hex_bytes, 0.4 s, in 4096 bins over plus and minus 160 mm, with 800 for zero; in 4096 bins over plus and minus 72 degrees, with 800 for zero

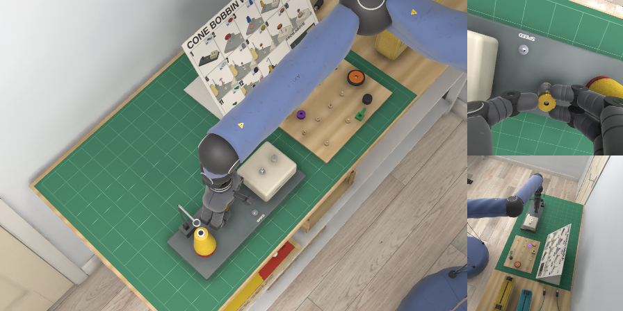R -107 1455 539, -1 100 1, -51 0 -86, 13, tips 0 -20 159, 15 16 159, -15 16 160. Base. Camera 2366, -5 90 43, 100 6 0

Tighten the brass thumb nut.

8088078047FD801BACFFF800800800800800800800800800800800800
